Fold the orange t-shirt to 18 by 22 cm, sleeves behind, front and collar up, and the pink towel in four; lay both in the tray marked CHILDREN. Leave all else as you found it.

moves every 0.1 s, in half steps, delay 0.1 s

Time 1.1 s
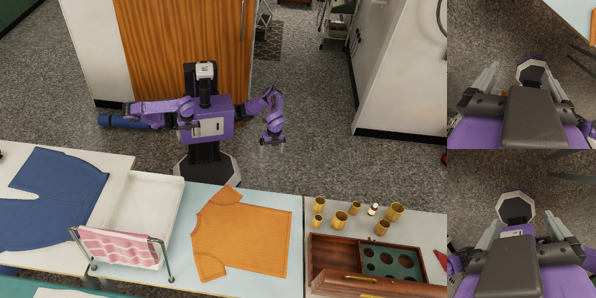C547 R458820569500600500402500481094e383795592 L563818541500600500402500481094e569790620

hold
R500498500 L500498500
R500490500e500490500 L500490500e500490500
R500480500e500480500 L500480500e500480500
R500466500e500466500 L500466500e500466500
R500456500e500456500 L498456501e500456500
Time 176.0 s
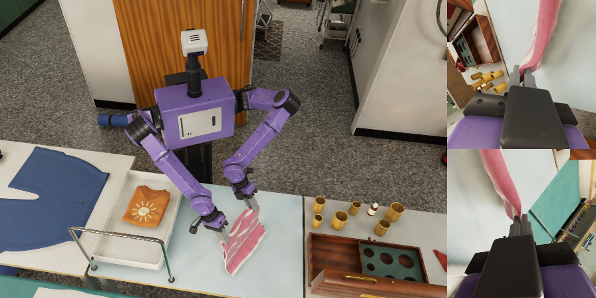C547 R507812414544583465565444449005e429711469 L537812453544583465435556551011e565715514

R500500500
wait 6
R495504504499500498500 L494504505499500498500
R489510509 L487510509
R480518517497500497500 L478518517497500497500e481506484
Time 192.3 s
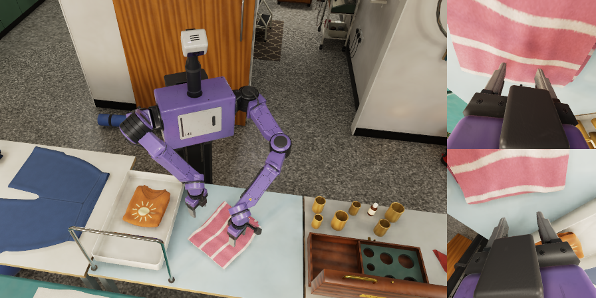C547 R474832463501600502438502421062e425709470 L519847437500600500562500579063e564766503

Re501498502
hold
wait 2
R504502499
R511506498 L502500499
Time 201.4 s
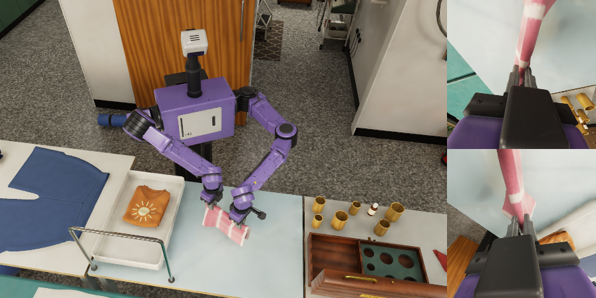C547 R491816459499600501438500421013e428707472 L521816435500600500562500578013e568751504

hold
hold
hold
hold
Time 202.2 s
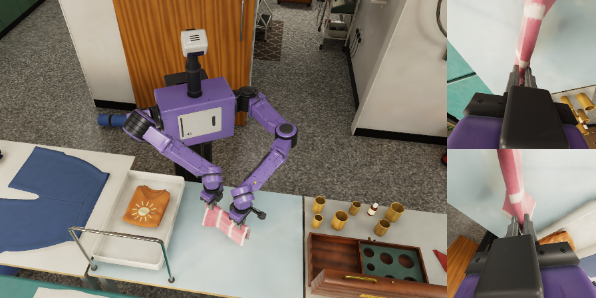C547 R491816459499600501438500421013e428707472 L521816435500600500562500578013e568751504

hold
hold
hold
R496496495500496500500 L502496499500496500500
R494492490498490501500 L503492500498490501500
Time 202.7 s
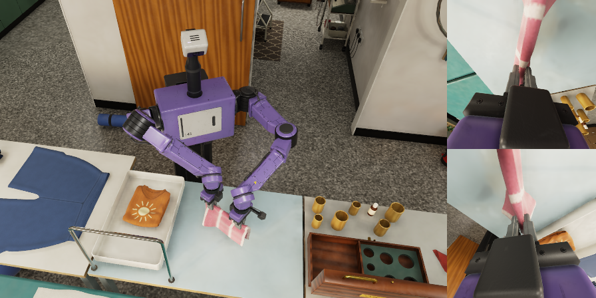C547 R491815459499600501439500421013e428707472 L521816435500600500562500579013e568751504

R490488482496482501500 L504486502496482501500
R489484478493478504500 L505484503494476502500
R485480473491472505500 L505480503491470505500
R484478469490468506500 L505480506491468505500
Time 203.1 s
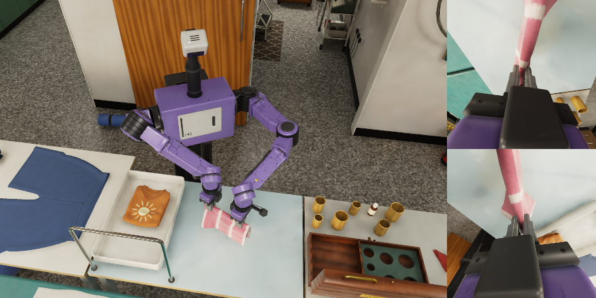C547 R489813455498600497448497414013e426707472 L521813436499600497552503586013e571748505

R484480466490466506500 L505478506488466505500
R484480463488466505500 L504480507488466505500
R485482465487466503500 L502480506488464505500
R487482464487464503500e479498497 L501482507488466505500
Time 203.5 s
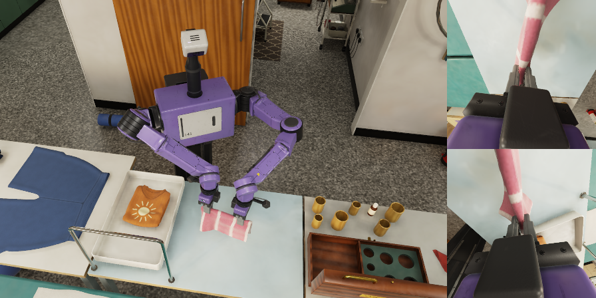C547 R487810450496600491464491407013e423706472 L522810437497599490536510593013e574746508

R488482465485464505500e479500497 L500482506487466503500
R490484464484466503500 L500484506486466502500
R490484464484468503500 L498484507484466503500
R491486463483468502500 L497486508484466503500e512484514
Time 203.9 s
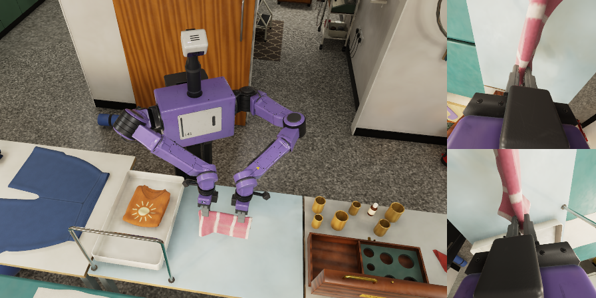C547 R485807444497598482484482403013e420706472 L522807438498598482516518597013e577742511

R493486464483466502500 L495486507483466502500e510486512
R494486463483466499500 L495486507483466499500e504484507
R495488464483468499500 L494488505483468499500e502482506
R495490464482468497504 L492490507483468499500e498480504
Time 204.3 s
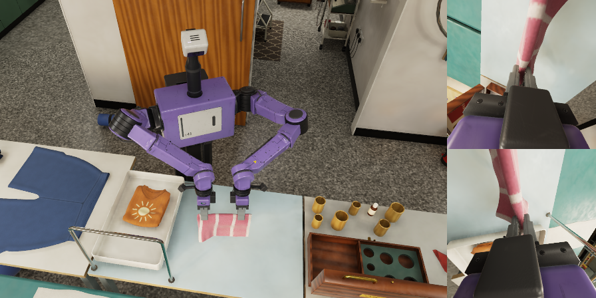C547 R484805437502596472506472404011e415706471 L521805439502596471494529595013e579739513

R497490466482468497504 L492490507482468497500e496480501
R497490466480468496500 L491490508480468496500
R498490467480470496504 L491492508482468494500
R498492467479470494500 L490492506482468494500
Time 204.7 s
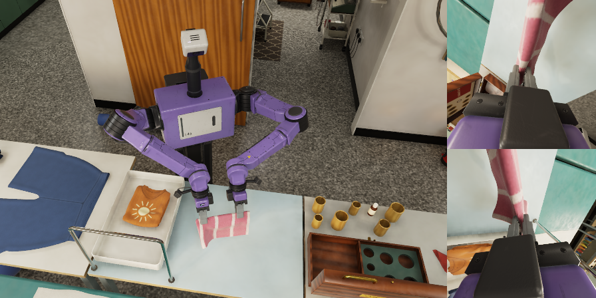C547 R483803432509593464521463410010e411706471 L520803440509592463479538590013e578736513

R501492467479470494500e465510496 L488494505481470493500
R501494467479470491500 L488494505479470491500
R502496472481474493500 L488496505482474492500
R502496475482476492500 L490494504485476492500
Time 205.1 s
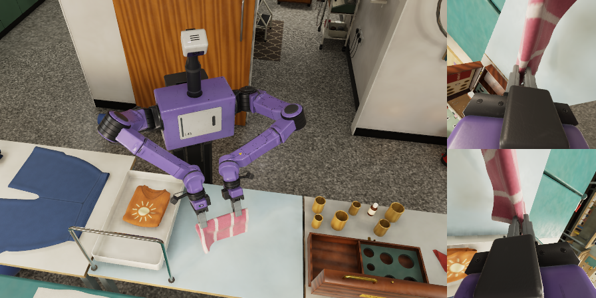C547 R484802425521587455535450421010e405708470 L518802441521586454464550579013e573731511

R501498483486482493500 L493496504488482492500
R501498486490486495500 L494498502490486495500
R501498492495492497500 L497500503495492497504
hold
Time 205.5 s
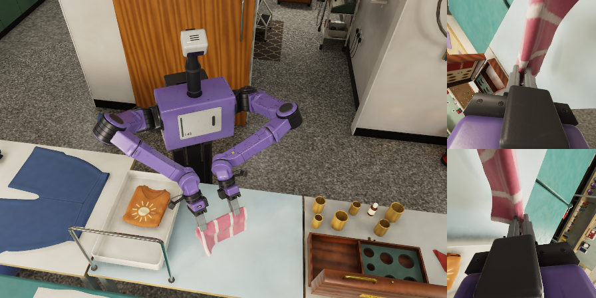C547 R484802423527583452540444427009e402710470 L516802441528583451460556572013e569728509

hold
hold
hold
hold
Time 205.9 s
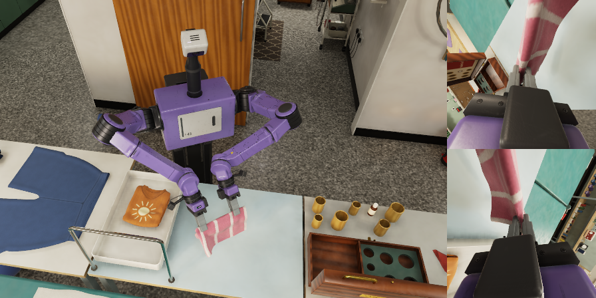C547 R484802423528583451541444428009e401710470 L516802441529583451459557572013e568728509

B500500498
B500500491
B500500478
R497500500 B500500464
